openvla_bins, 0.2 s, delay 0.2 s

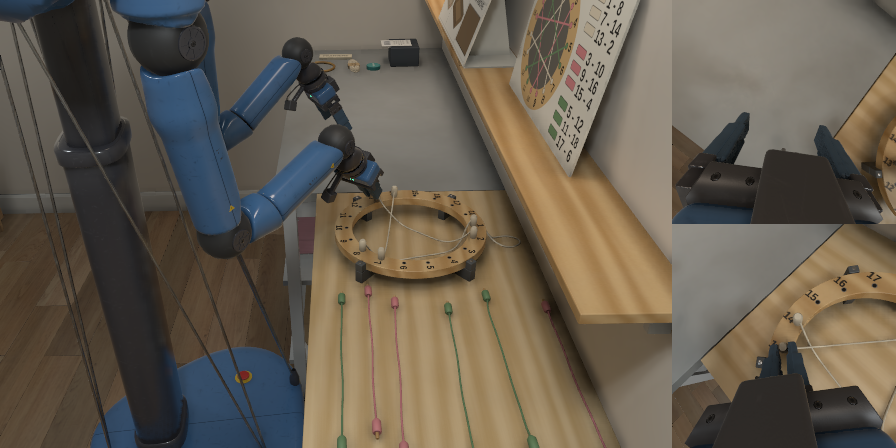R 86 -77 1516, 38 40 83, 81 30 -51, 13. L 1 -272 1703, 42 61 67, 47 48 -74, 94. Base. Camera 1578, -2 -85 -53

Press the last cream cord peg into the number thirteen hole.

127 130 130 128 128 128 0 128 128 128 128 128 128 255 128 128 128
